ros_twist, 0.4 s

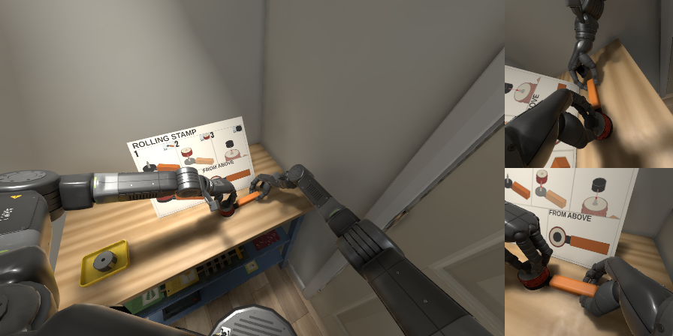R 535 110 19, -37 43 -83, 76 65 0, 22, tips 15 29 124, 24 66 125, 6 66 125, -11 43 56, -22 42 50. L 446 205 53, 0 0 -100, -82 57 0, 21, tips 16 -28 124, 24 -63 125, 6 -64 124, -10 -43 56, -22 -42 51. Base. Camera 71 20 661, 68 15 -71, 22 -98 0

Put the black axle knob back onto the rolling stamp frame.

right_twist: {linear: {x: 0.001, y: -0.001, z: 0.000}, angular: {x: 0.00, y: 0.00, z: 0.00}}
right_gripper: {position: 0.008}
right_thumb: {thumb_x: 0.001, thumb_y: 0.003, thumb_z: -0.003}
right_index: {index_x: 0.000, index_y: 0.003, index_z: 0.000}
right_middle: {middle_x: -0.001, middle_y: 0.000, middle_z: -0.001}
right_ring: {ring_x: 0.000, ring_y: 0.000, ring_z: 0.000}
right_little: {little_x: 0.000, little_y: 0.000, little_z: 0.000}
left_twist: {linear: {x: 0.001, y: 0.002, z: 0.000}, angular: {x: 0.01, y: -0.01, z: -0.98}}
left_gripper: {position: 0.006}
left_thumb: {thumb_x: -0.002, thumb_y: 0.017, thumb_z: 0.009}
left_index: {index_x: 0.001, index_y: -0.008, index_z: 0.002}
left_middle: {middle_x: 0.000, middle_y: -0.009, middle_z: 0.004}
left_ring: {ring_x: 0.000, ring_y: 0.000, ring_z: 0.000}
left_little: {little_x: 0.000, little_y: 0.000, little_z: 0.000}
cmd_vel: {linear: {x: 0.000, y: 0.000}, angular: {z: 0.000}}
